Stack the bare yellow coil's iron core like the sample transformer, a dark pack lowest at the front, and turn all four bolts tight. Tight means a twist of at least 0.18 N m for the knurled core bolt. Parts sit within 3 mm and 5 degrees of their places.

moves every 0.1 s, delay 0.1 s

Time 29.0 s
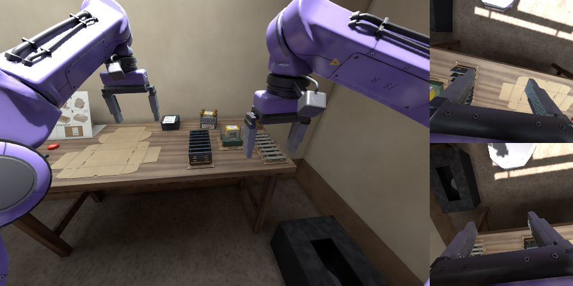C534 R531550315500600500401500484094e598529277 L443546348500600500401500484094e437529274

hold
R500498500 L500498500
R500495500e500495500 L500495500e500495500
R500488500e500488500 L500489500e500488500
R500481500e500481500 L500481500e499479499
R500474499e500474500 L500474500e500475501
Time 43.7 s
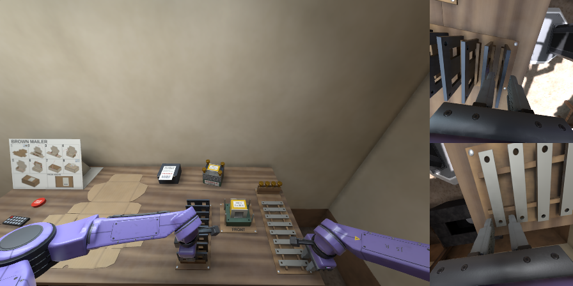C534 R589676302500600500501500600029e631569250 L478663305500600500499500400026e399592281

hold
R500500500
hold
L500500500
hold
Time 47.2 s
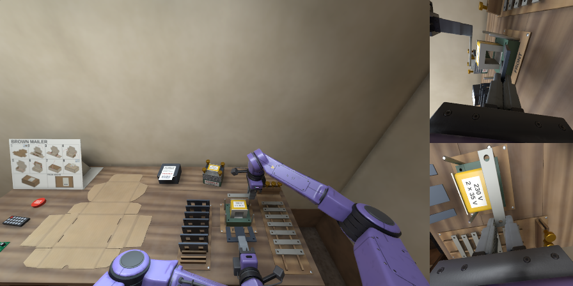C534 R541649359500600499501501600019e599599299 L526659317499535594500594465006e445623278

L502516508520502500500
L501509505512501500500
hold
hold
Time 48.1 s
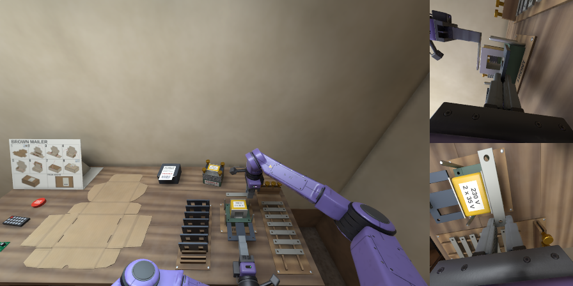C534 R540649360500600500501500600019e598599299 L527665320501509600500600491006e450626274

R500523499 L499506515504500500500
R500535499e497519495 L500505522
R499544498 L500503529503501500500
R499546497 L500501535
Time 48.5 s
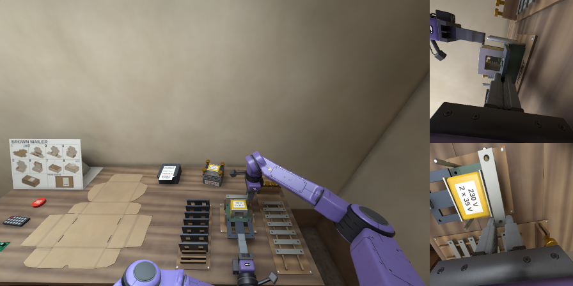C534 R541654360500600500501500600019e598601299 L527666324500506600500600494006e451627274

R499538498 L500501535
R500527498 L500500531501500500500
R500515499 L500500521
R500508499500500500510 L499501512500500500510
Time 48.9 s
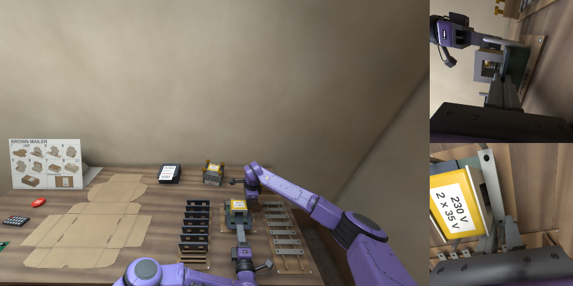C534 R540667359500600500501500600019e596607297 L527667335501504600500600496006e453625275

R500503499500500500508
L500501502
hold
R501499500 L500500499
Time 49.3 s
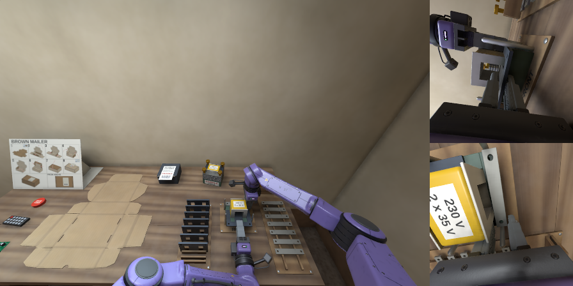C534 R540668359500600500501500600027e596607297 L527667337501504600500600496016e453625275

R504491500 L500501492
R510482500 L499502484499499500500
R527475499 L499501481e497505496
R545474495 L499498483
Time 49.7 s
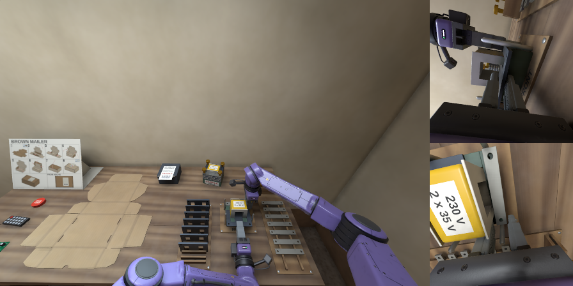C534 R542666359500600500501500600027e598605296 L527667335501505600500600495016e452625275

R555480481 L500494490
R556488465e549484460 L501492497
R550497449e550485452 L501493506
R544502439e548484446 L500496513
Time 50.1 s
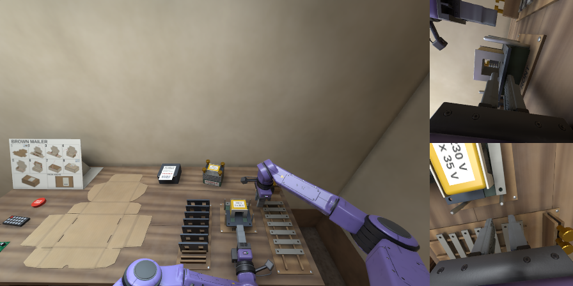C534 R557660354499600500501500600027e612601287 L527666332500505600500600495016e451626275

R539505433e545476444 L500498516
R537507431 L500499516
R537507430 L500500513
R536507431 L500500510
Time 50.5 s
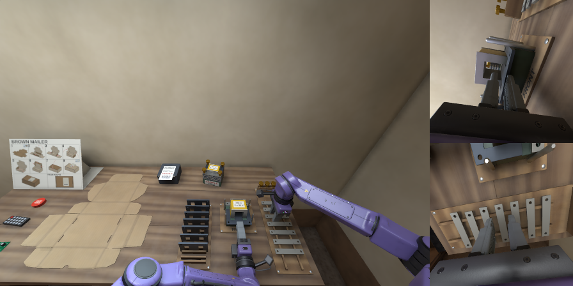C534 R569662335500600501501499600027e625592270 L527666336500505600500600495016e452625276

R532507436 L499500507
R527506444 L499500505
R520504458
R514503472
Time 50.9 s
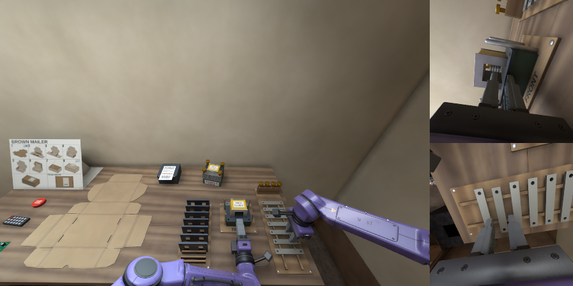C534 R579664317500600501500499600027e631578256 L527666338500505600500600495016e452625276

R508502484
L500500501
hold
hold
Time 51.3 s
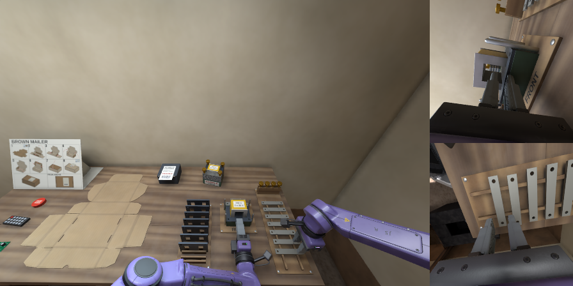C534 R582664312500600500501500600027e631574253 L527666338500505600500600495016e452625276

R500500499
hold
R502503500
R512517500
R523532501
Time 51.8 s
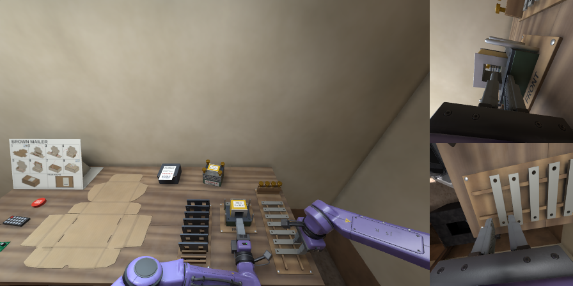C534 R582665311499600500501500600027e631574253 L527666339500505600500600495016e452625276

R524537500
R520533500
R511521500
hold
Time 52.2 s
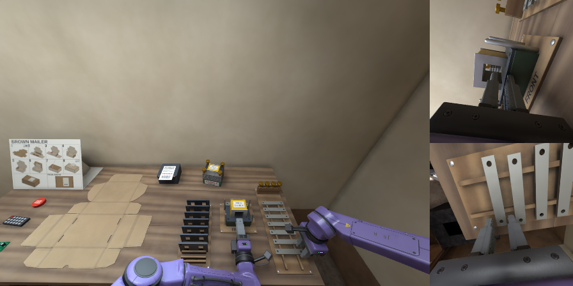C534 R588674312499600500501500600027e631576254 L527666338500505600500600495016e452625276

hold
R501501500500500499473
hold
hold
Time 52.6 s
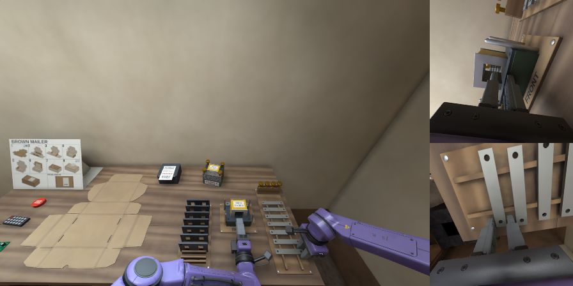C534 R589676312500600500501500600018e631577254 L527666338500505600500600495016e452625276

hold
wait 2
R499482500 L499496487496500500500
R497464502e500481492 L497492474490500500500
R487445510e501483492 L491484462480500500500
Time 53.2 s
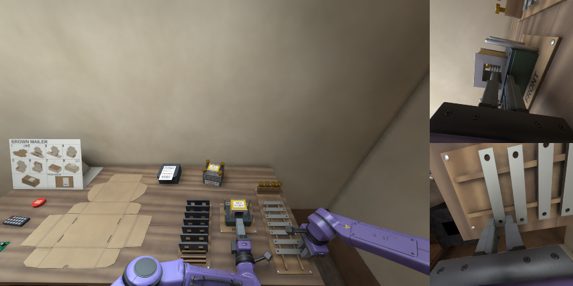C534 R589674311500600500501500600019e631576254 L527665337500507600500600493016e452625275

R475436517 L484477458471500500500
R461437527 L477473460464500500500
R450444534 L473472464460500500510e456487512
R439460538e487547549 L468475466458500501500e457488508
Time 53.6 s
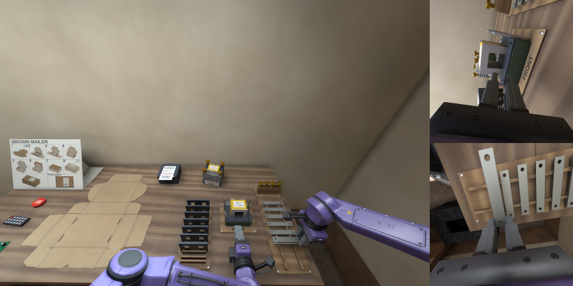C534 R580655318500600500500500600019e631576256 L522659325500539592500592461020e439621281

R431474540e477552563 L463480466458500501500
R426487541e466553570 L458484464458500501500
R423494541 L453489463458500500500
R427499537501500500500 L449492465458500500500
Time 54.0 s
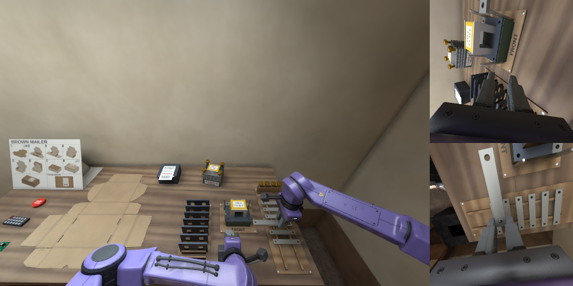C534 R560649330500600499501501600019e622592275 L510653314500574568500568426026e426618281

R435501533 L445495471457500500500
R450501525 L441498485458500501500e455498485
R465501518 L439501499460500501500e458498484
R479500511 L442503510464500500500
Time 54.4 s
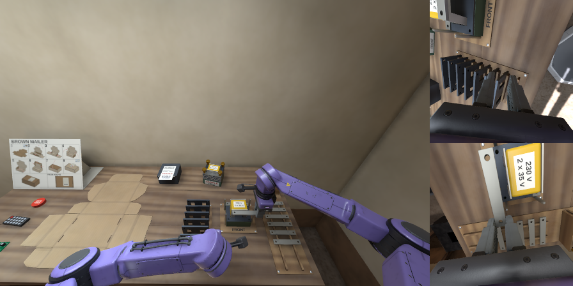C534 R543649338501600500501500600019e611599289 L494653308500595531499531405026e413618277

L448504515469500500500
R496500502 L460503514477500499500
L472502511484500500500
hold
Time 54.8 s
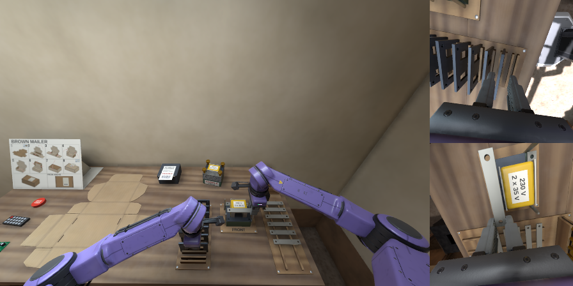C534 R541649340500600500501500600019e609599291 L481654311500600506499506400026e407616274

hold
L497500501
hold
L499500500
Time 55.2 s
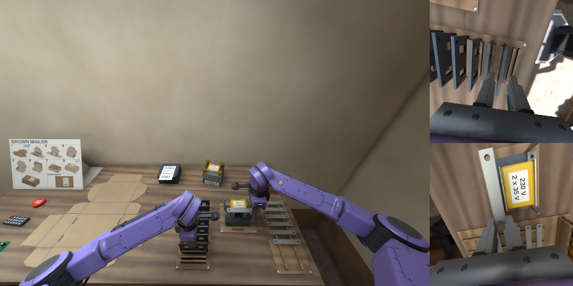C534 R540649340500600500501500600019e608599291 L478654313500600500499500400026e405615275

hold
R500500500
R500505500500499501500
R500511500
R500522500
R500532501
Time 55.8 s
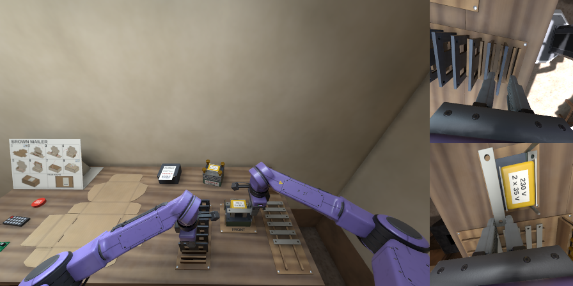C534 R540650340500600500500500600019e608600291 L478654313500600500499500400026e405615275

R500539501
R500542502e496518495 L500502500
R499535501e496516496 L500512500
R500525501e497513496 L500523500
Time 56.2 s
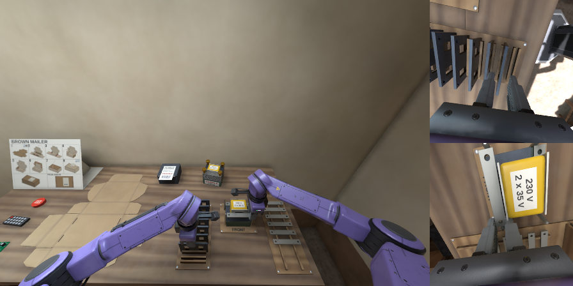C534 R540662340500600500500500600019e607605289 L478654313500600500499500400026e405615274

R500514500 L500528500
R500507500 L500527500
L500518499
L500510500
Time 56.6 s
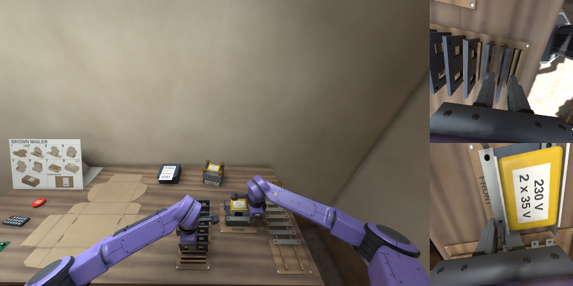C534 R541667340499600500500500600019e607607289 L478662313500600500499500400026e406619272

hold
R500500500500500500510 L500502500500500500474
R500500500500500500508
L500500500
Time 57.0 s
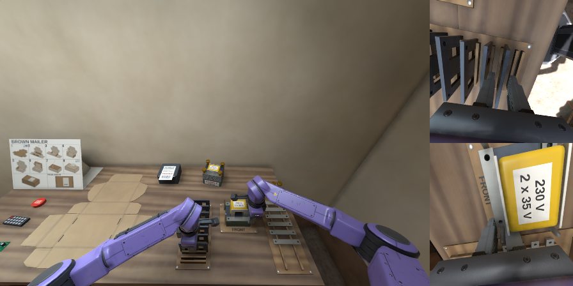C534 R540667340499600500500500600026e607607289 L478663313500600500499500400022e406619272

hold
hold
R500500500
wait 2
R500493500 L500480500
R501485500 L500459500499499499500e498483511
R501473500 L502440502497495496500e499476516
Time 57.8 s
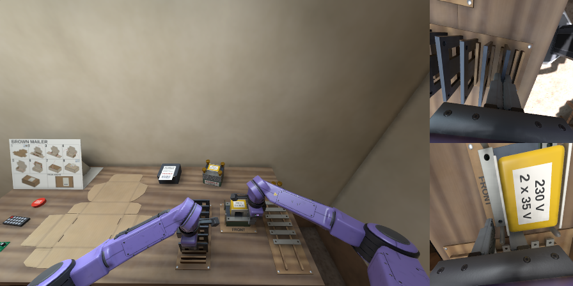C534 R541667340499600500500500600027e607606289 L478662313500600500499500400006e405618273

R502464499 L504434503493490493500e502479515
R503457499 L508444506487482488500
R503454499500500500520 L510457509483476484500
R503453500 L512472512480472480500
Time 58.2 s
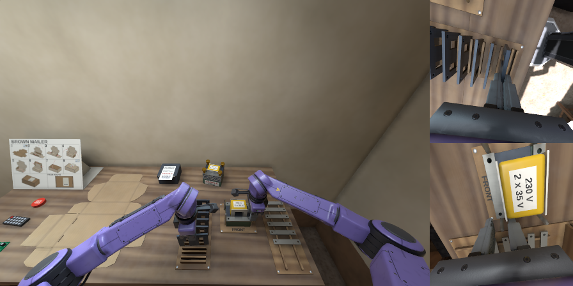C534 R541658341499600500500500600027e608603290 L479646314505600495507495400006e406613276

R501453500 L513481514479470479500e510517495
R495454500500500502500 L513486515478469478500e507516493
R487457499500500504500 L514489516478469478500e506515492
R475467499500500507500 L514493518478469478500e503514491
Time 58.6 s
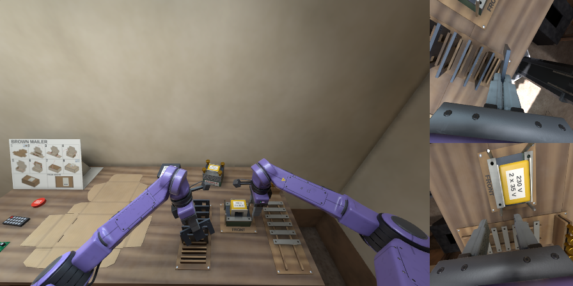C534 R541642341499600501500499600047e609596291 L483638318533592478535467412006e409618275

R464478499500500509500 L514496520478469478500e502515490
R456488499499500511500 L514499522478468478500e500514489
R451495499499500512500 L514501524478468478500e499514488
R449498499500500512500 L515504526478468478500e498514487
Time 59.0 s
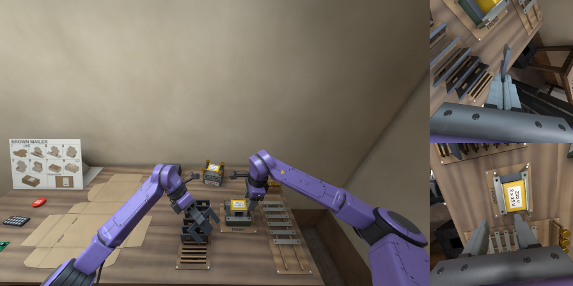C534 R531635340490599500500500600047e604597295 L487637324560576474549440436006e410622272

R449499499500500513500 L514505527478468478500e498514486
R449499499500501513500 L514507528478468478500e497514485
R450499499500501513500 L513507528478469478500e497513485
R454499499500501512500 L512507527480471480500e496511486
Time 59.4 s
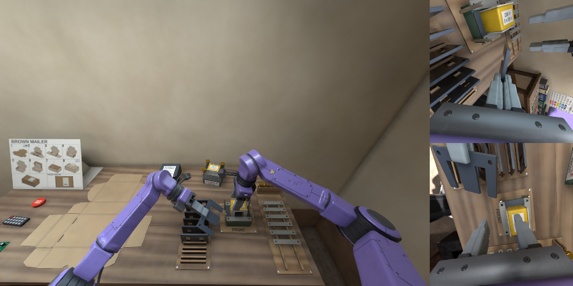C534 R516635340477597500500500600047e597603298 L492638332582555482548418469006e409626268

R461500499500500510500 L510506523483475483500e496509488
R471499499500500508500 L507504518487481487500e496506491
R480500499 L504502512491487491500e496504493
R488500499501500503500 L503501507495492494500e497502496
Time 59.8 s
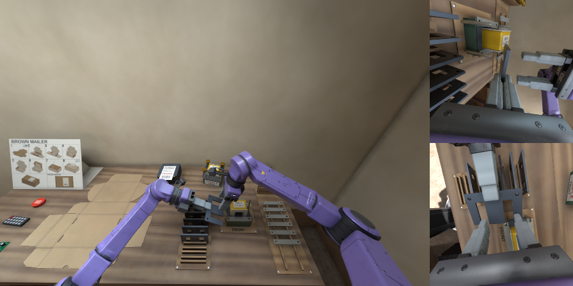C534 R505635340468595500501501600047e593606300 L495640338592539495539408493006e409628265

hold
hold
hold
hold
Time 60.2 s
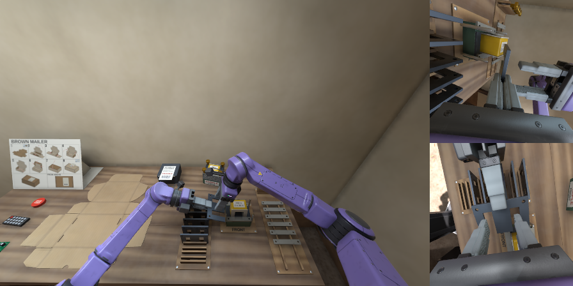C534 R502635340466594500501500600047e591607300 L495641340594534499534406500006e408629265

hold
R497509500500500501500
R494517501
R492523501
R492522501e494514496
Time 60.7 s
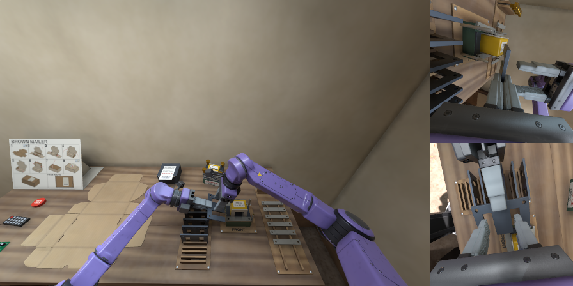C534 R501638340465594500500500600047e590609300 L495641340594534500534406500006e408629265

R494516500
hold
hold
R500501500500500500460
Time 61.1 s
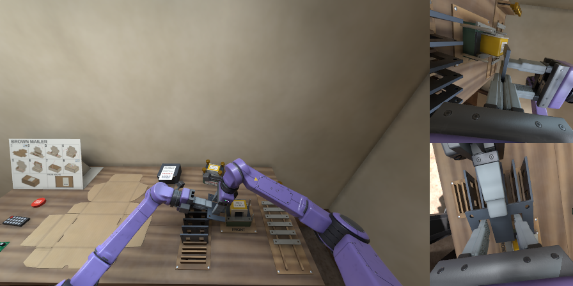C534 R500643340465594500500500600047e589611299 L495641340594534499534406500006e408629265

R500500500500500500460
R500500500500500500460
R500500500500500500490
R500500500500500500490
R500500499500500500490
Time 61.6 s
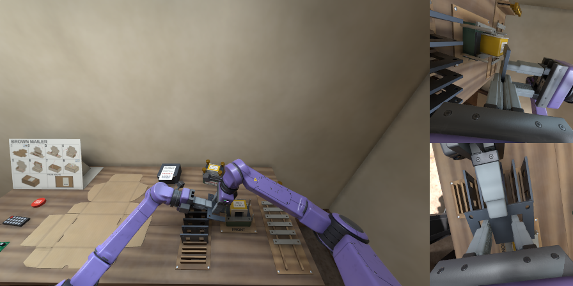C534 R500643340465594500500500600038e589612299 L495641340594534500534406500006e408629265

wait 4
L500499499500500500516
hold
hold
hold
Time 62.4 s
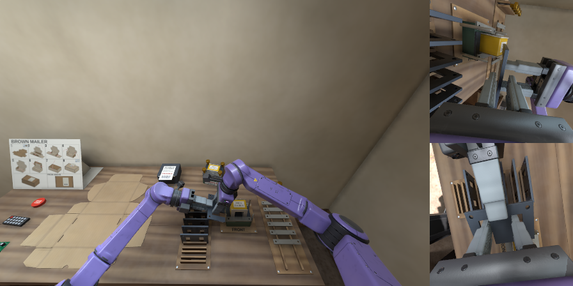C534 R500643340465594500500500600038e589612299 L495640340594534500534406500022e408628265

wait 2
L494498500
L485495500e487492499
R502498503500504500500 L474491499501502501504e477483500
R506498509498510499500 L464489495504505503500e467473502
R510498517497519497500 L464490490508512508500e466464507
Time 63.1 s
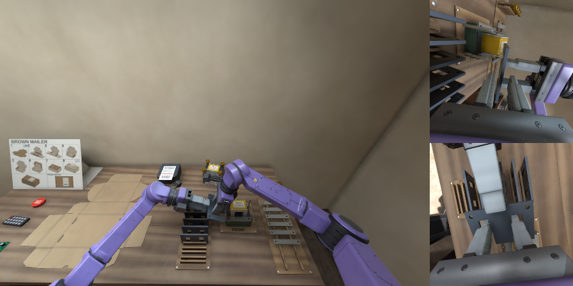C534 R500643340465594501502500600038e589612299 L491639340594535499535406499026e405627264

R515498524495528495500 L470496483514519513500e472461511
R518497530494535494500 L480502478518526518500
R521496532493539493500 L488506475520530520500
R522496533493540493500 L492509474522532522500
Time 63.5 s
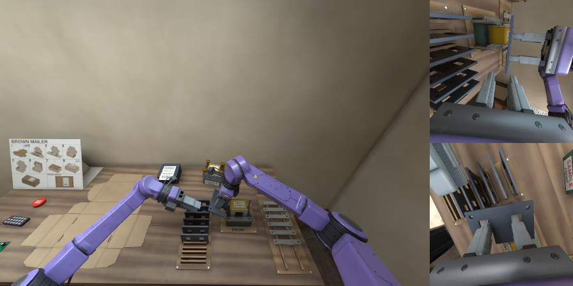C534 R505643349471596505534505594038e588610300 L482639334586550486546415476026e396614268

R522497533493540492500 L493510474522532523500
R523497533493541492500 L493510475523532523500
R523498533493541492500e486493509 L492509476522532523500
R524501532493541493500e486494509 L492510477522532523500
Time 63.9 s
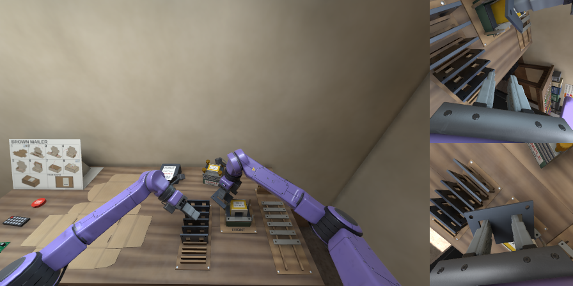C534 R510643357481598507566508575038e586608302 L481641328568569476550432446026e395608272

R525505532493540493500 L493510479522533523500
R527509532493540493500 L494512482522532523500
R529512531493540492500 L495513486522533522500
R529520529493539492500 L497516490522532522500
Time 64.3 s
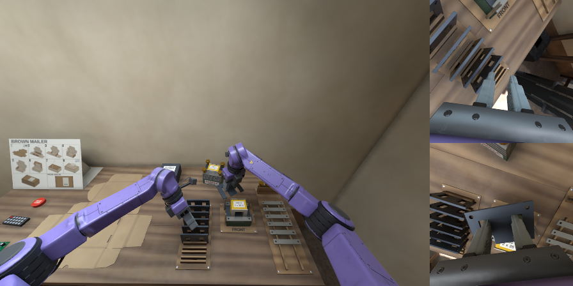C534 R519644368492600505593506536038e580605306 L478645321538590477538462415026e396597277

R528532526494537493500 L498519495523532522500
R523542519495530494500 L499520499522530521500
R516549510 L500519502519527519500
R508546502499510498500 L501516502515522516500
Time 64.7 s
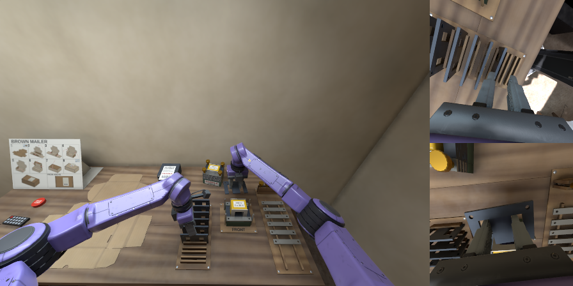C534 R526653375499600500600501505038e576605307 L478650320514598489517486402026e399592280

R503537498e494520492 L501511502511516512500
R500524497e496515493 L501507501507510507500
R500513498 L500503500504506504500
R500506499
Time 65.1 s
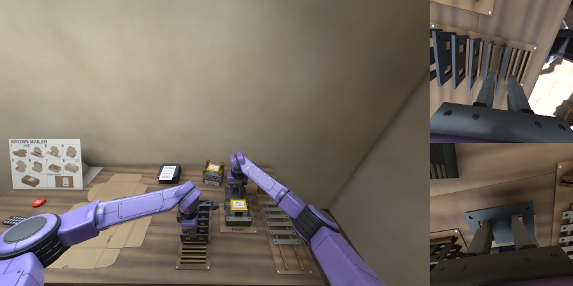C534 R527665375500600500600500500038e573611305 L478654321501600499500499400026e403588284

hold
L500500500501500500500
hold
hold
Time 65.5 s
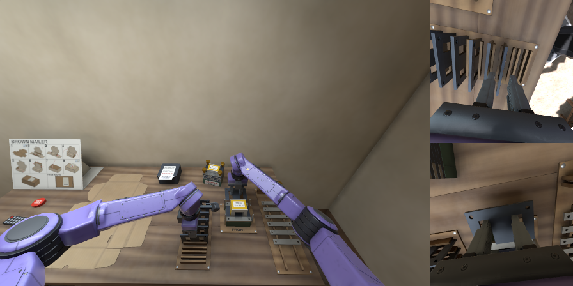C534 R527666375500600500600500500038e573612304 L478654321500600500499500400026e404588284

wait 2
R500500496
R500501493
R500501487499500500500
R500501481
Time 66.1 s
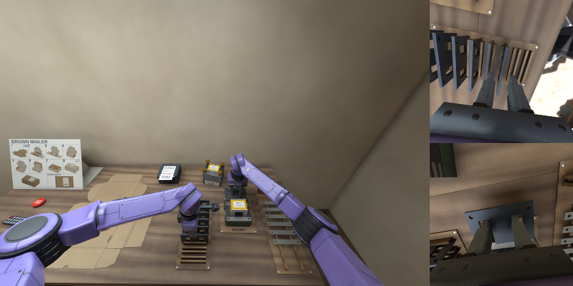C534 R527666374500600500600500500038e573612304 L478654321500600500499500400026e403588284

R500500475
R500500471
R500500470
R500500473
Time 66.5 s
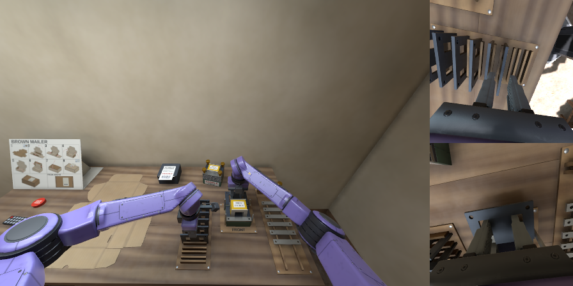C534 R527666368500600500600500500038e578614302 L478654321500600500499500400026e403588284

R500501480
R500501488500500500510
R499501494500500500508
hold
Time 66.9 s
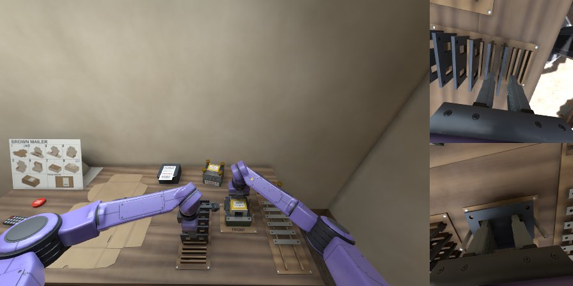C534 R527667361500600500600500500047e583616299 L478654321500600500499500400026e403588284

hold
R500499500
R500493500
R500487501
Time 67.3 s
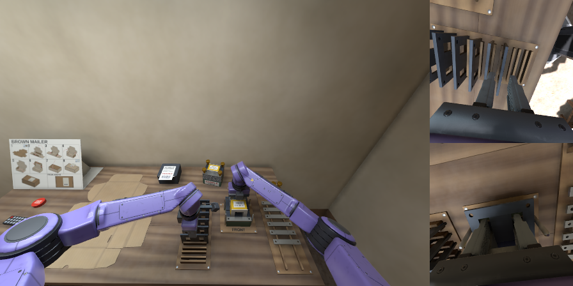C534 R527667361500600500600500500046e583616299 L478654321500600500499500400026e403588284

R501487508
R501491518
R500498534
R500502544
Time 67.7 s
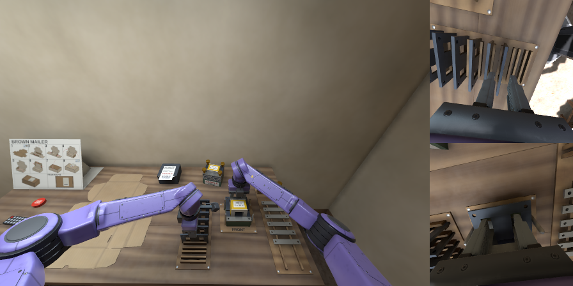C534 R527664365500600500600500500046e581613301 L478654321500600500499500400026e403588284

R499509539
R500514526501500500500
R500513506
R500509491e505511493
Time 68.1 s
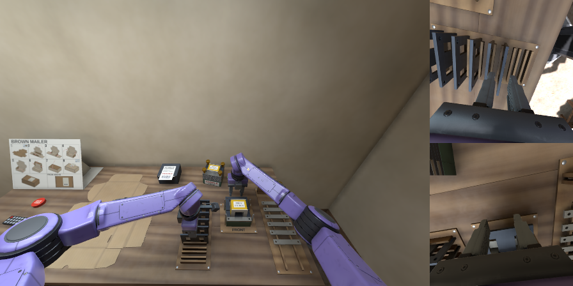C534 R527667374500600499600500500046e573611304 L478654321500600500499500400026e404588284

R501504480
R500502475
R500501477
R500500481
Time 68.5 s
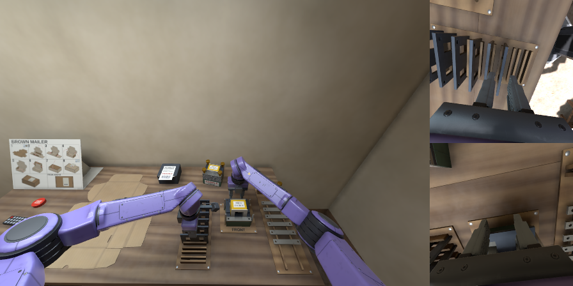C534 R527668369500600500600500500046e578615301 L478654321500600500499500400026e403588284

R500500487
R500500491
hold
hold
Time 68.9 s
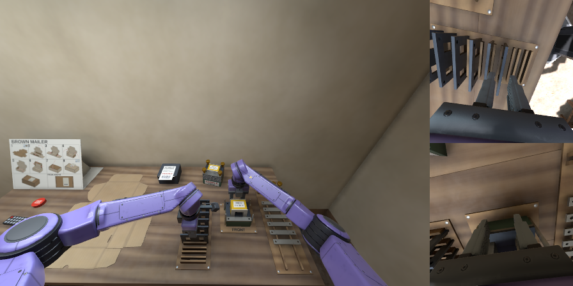C534 R527668365500600501600500500046e580616300 L478654321500600500499500400026e403588284

hold
hold
R501489502499497500500
R503476506499494500500
R509458511499487500500
